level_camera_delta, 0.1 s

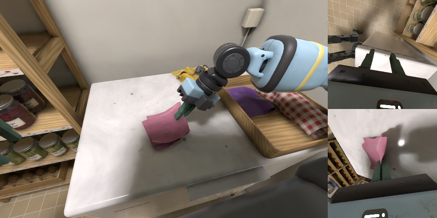R 50 333 270, -51 85 -13, 83 52 21, 2. L -327 258 126, -1 100 0, -26 0 96, 44. Base. Camera 390, 0 74 67, 100 0 0

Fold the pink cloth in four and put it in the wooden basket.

R516512504499500503498 L500500500500500500500 B500500500
